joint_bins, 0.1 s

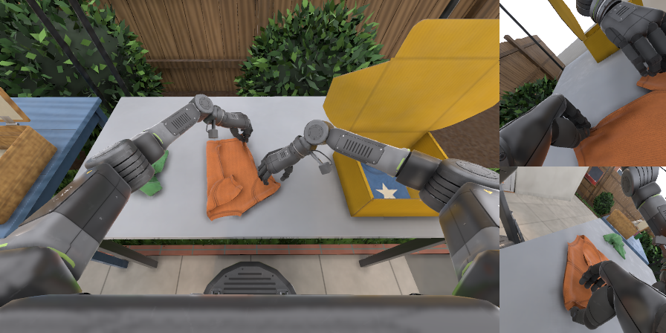R joints 60 37 -80 85 103 -59 -68, 425 -86 39, -1 5 -100, -22 97 5, 44, tips 15 18 124, 21 76 125, 4 76 125, -13 77 122, -27 79 109. L joints 63 11 -67 38 106 -52 -70, 608 20 46, 6 -20 -98, -27 94 -21, 0, tips 14 -41 124, 22 -51 126, 4 -51 126, -12 -48 122, -27 -49 109. Torso joints 330. Base. Head 0 54. Camera 74 -1 631, 57 0 -82, 0 -100 0

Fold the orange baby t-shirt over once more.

127 128 126 128 127 130 129 116 128 128 128 128 128 128 128 128 128 128 128 128 128 128 128 128 128 128 128 128 128 128 0 128 128 128 128 128 128 128 128 128 128 128 128 128 128 128 128 128 128 128 128 128
